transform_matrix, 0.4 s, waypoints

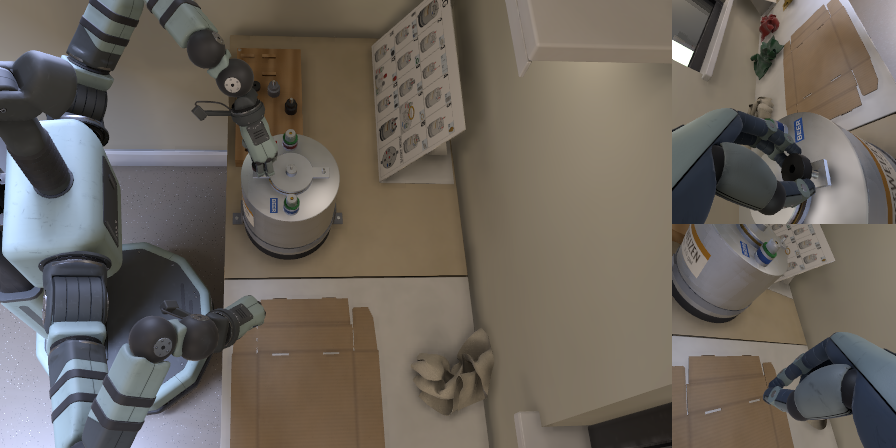R 360 -264 1048, 0 0 -100, 83 56 0, 0, tips 13 37 104, 14 46 105, 5 37 57, -8 35 50. L 421 61 1036, 4 1 -100, -38 92 -1, 20, tips 13 -21 104, 21 -53 105, 5 -53 105, -8 -37 46. Base. Camera 372 -599 2264, 14 38 -91, 99 -14 9
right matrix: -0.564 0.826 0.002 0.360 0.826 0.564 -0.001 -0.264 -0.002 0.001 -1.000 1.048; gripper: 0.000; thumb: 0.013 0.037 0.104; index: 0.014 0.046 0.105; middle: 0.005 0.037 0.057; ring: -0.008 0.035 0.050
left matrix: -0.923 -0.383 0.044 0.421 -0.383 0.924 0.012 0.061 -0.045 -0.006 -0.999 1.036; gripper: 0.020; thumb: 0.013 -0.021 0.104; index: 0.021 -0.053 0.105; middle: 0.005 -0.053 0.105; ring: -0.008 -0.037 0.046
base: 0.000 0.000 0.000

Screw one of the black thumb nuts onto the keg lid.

right matrix: -0.564 0.826 0.002 0.360 0.826 0.564 -0.002 -0.265 -0.003 0.001 -1.000 1.048; thumb: 0.013 0.039 0.103; index: 0.014 0.044 0.104
left matrix: -0.922 -0.383 0.052 0.421 -0.381 0.924 0.037 0.061 -0.062 0.014 -0.998 1.034; gripper: 0.005; thumb: 0.014 -0.035 0.100; index: 0.019 -0.045 0.103; middle: 0.005 -0.049 0.103
